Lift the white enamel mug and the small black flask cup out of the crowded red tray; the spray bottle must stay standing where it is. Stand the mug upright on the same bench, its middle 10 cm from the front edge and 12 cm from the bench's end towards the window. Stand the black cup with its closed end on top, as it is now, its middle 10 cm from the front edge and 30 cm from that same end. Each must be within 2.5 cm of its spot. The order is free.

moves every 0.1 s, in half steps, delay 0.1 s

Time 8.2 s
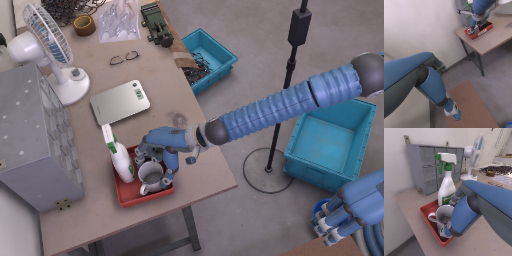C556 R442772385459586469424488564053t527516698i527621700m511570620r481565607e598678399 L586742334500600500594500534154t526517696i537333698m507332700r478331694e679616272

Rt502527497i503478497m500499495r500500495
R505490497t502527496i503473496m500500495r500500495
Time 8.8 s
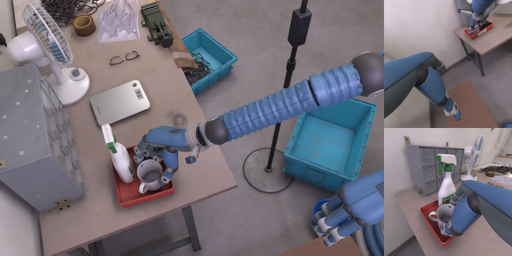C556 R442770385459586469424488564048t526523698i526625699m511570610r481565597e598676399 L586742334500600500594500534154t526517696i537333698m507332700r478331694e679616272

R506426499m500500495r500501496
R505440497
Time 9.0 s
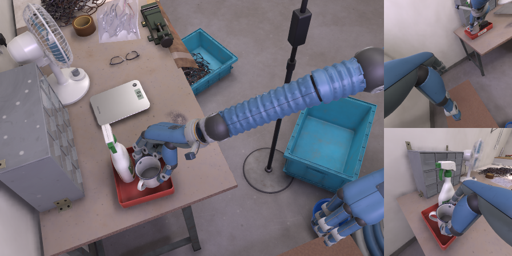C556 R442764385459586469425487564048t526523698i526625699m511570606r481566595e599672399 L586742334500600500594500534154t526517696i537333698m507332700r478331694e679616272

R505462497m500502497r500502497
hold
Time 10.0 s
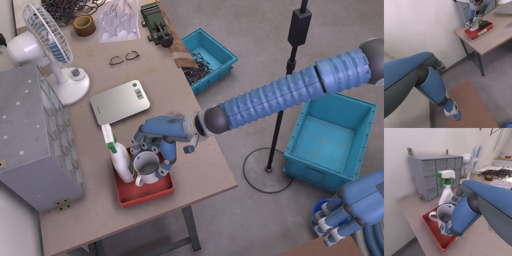C556 R443756385459586469424488564049t526523698i526625699m511572602r481568590e600667400 L586742334500600500594500534154t526517696i537333698m507332700r478331694e679616272

hold
hold
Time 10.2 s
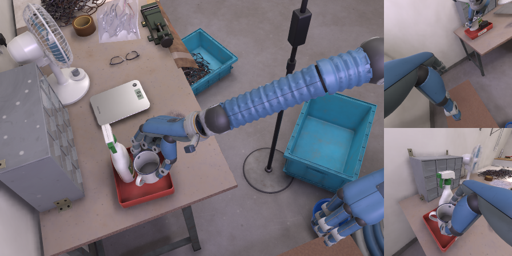C556 R443756385459586469424488564049t526523698i526625699m511572602r481568590e601666400 L586742334500600500594500534154t526517696i537333698m507332700r478331694e679616272

hold
R528496508
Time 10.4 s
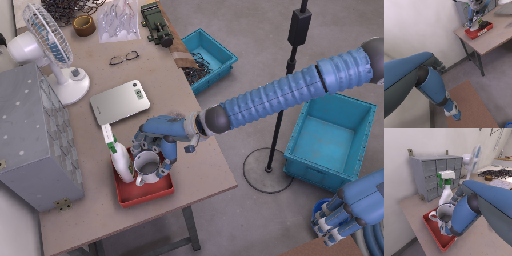C556 R443756385459586469424488564049t526523698i526625699m511572602r481568590e601666400 L586742334500600500594500534154t526517696i537333698m507332700r478331694e679616272

R557494518500498500500
R589490531500496500500
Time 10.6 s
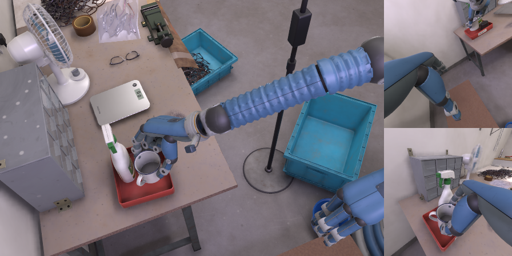C556 R444756386460586469424488564049t526523698i526625699m511572602r481568590e601665399 L586742334500600500594500534154t526517696i537333698m507332700r478331694e679616272

R609488539500494500500
R623490544502490498500
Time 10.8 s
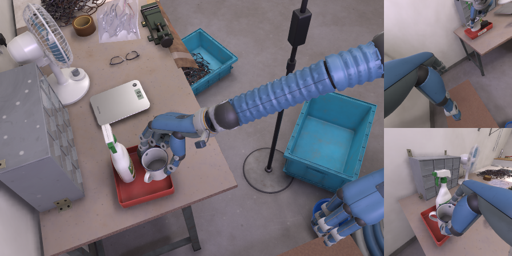C556 R451755389459585468424487563049t526523698i526625699m511572602r481568590e604658396 L586742334501600500594500534154t526517696i537333698m507332700r478331694e679616272

R630496546501486496500
R630502548501484494500
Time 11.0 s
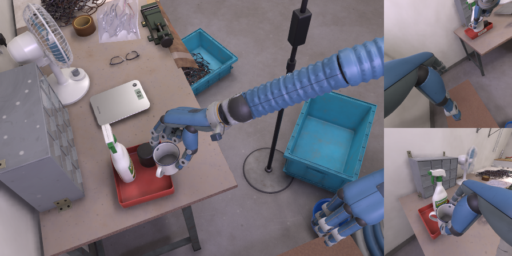C556 R461754392459585467422486561049t526523698i526625699m511572602r481568590e610650393 L586742333501600500594500534154t526517696i537333698m507332700r478331694e679616272

R628512547501482494500e528434531
R602536534501484494500
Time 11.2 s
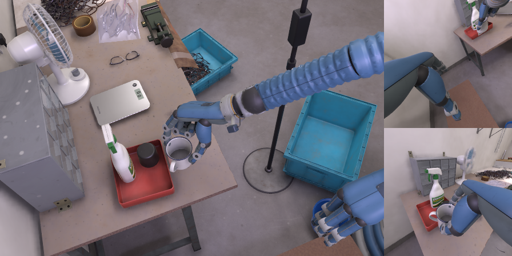C556 R471755397460585465420486558049t526523698i526625699m511572602r481568590e614642392 L586742334501600500594499534154t526517696i537333698m507332700r478331694e679616272

R572564520
R539582508
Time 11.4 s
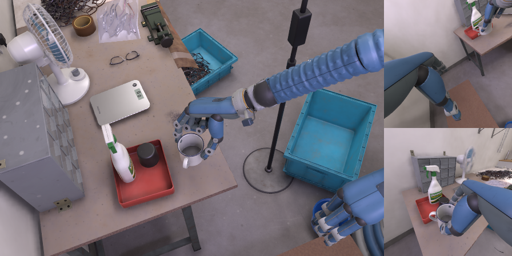C556 R480757400462585464417486554049t526523698i526625699m511572602r481568590e617638392 L586742334500600500594500534154t526517696i537333698m507332700r478331694e679616272

R519586502t503527496r500501500
R508566500
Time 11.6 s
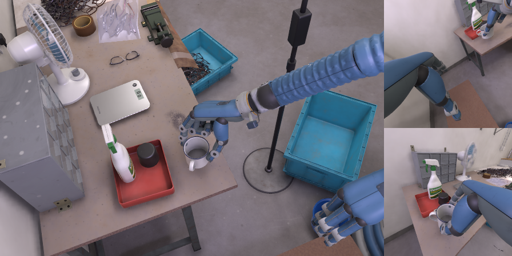C556 R483765401464586463416487553049t526523698i526625699m511572602r481568590e616640391 L586742333500600500594500534154t526517696i537333698m507332700r478331694e679616272

R504544501t503523497i503477497 L504496499
R504522499t501509499i501490499
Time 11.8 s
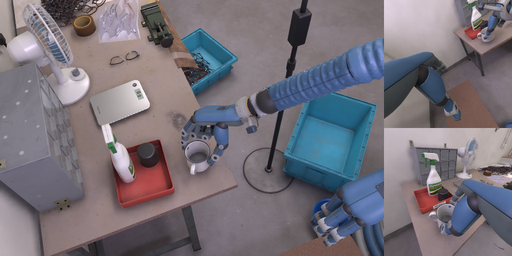C556 R483772401464586463416488553049t526523698i526625699m511572602r481569590e613646390 L586742334500600500594500534154t526517696i537333698m507332700r478331694e679616272

Rt500499500i500501500r500499500
Rt500498500i500502500
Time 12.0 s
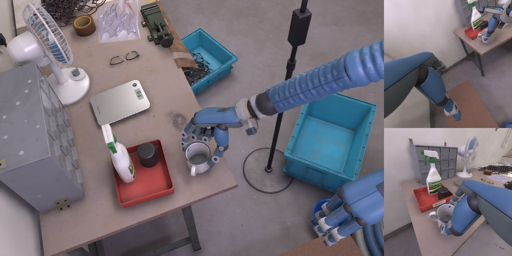C556 R483773401465586463416488553050t526522698i526625699m511572602r481569590e613646390 L586742334500600500594500534154t526517696i537333698m507332700r478331694e679616272

Rt500498500i500503500
R504496499t500497500i500503500
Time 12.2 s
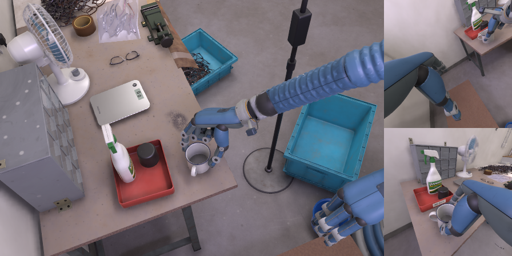C556 R483773401465586463416488553053t526521698i526627699m511572602r481568590e612647389 L586742334500600500594500534154t526517696i537333698m507332700r478331694e679616272

Rt500491500i500510500m500499507r500498506
Rt500489500i500512500m500498511r500498508
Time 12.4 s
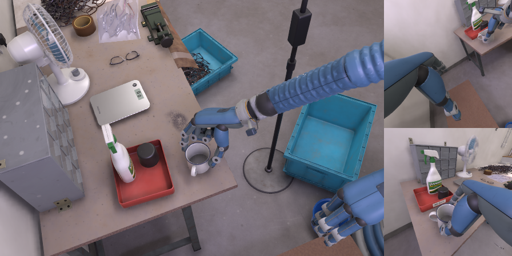C556 R483773401465586463416488553055t526519698i526629699m511572602r481568591e612647389 L586742333500600500594500534154t526517696i537333698m507332700r478331694e679616272

Rt500492500i500509500m500498512r500498509
Rt501497500m500500509r500499509
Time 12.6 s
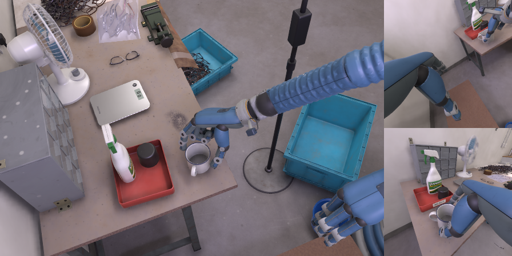C556 R483773401465586463416488553067t526511698i526638699m511570610r481566597e613647389 L586742333500600500594500534154t526517696i537333698m507332700r478331694e679616272

Rm500501506r500499507
Rm500501504r500499505
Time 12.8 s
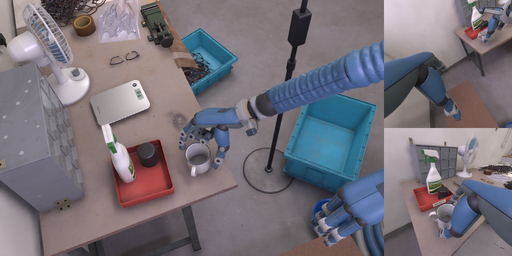C556 R483773401465586463416488553069t526510698i526640699m511570616r481565603e613647389 L586742333500600500594500534154t526517696i537333698m507332700r478331694e679616272

hold
Rm500500502
Rr500500501
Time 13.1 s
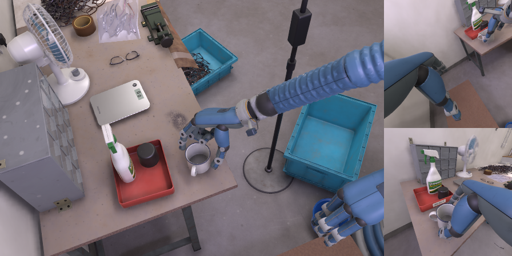C556 R483773401465586463416488553069t527510698i526640699m511570619r481564606e613647389 L586742333500600500594500534154t526517696i537333698m507332700r478331694e679616272

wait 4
R500496500
hold
hold
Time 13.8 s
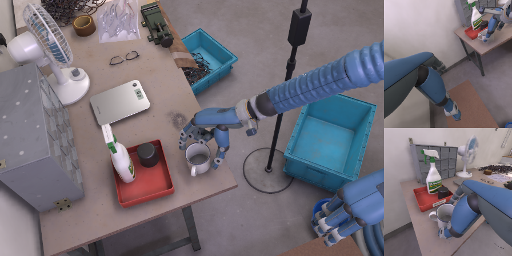C556 R483773401465586463416488553069t527510698i526640699m511570620r481564606e613647389 L586742333500600500594500534154t526517696i537333698m507332700r478331694e679616272

hold
R507468503
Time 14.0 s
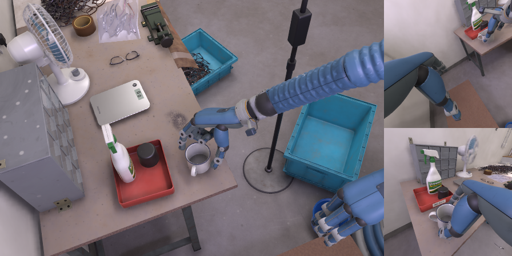C556 R483773401465586463416488553069t527510698i526640699m511570620r481564606e612647390 L586742333500600500594500534154t526517696i537333698m507332700r478331694e679616272

R505438505t500505500i500495500
R491408512498504500500t500506500i500494500
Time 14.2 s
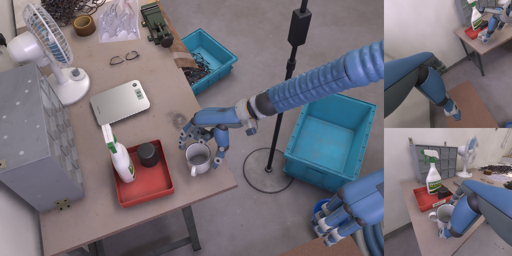C556 R483772401464586463416488553069t527510698i526640699m511570620r481564607e613647390 L586742333500600500594500534154t526517696i537333698m507332700r478331694e679616272

R471396517494510501500i500494500
R442398524488518503500t500505500i501495500
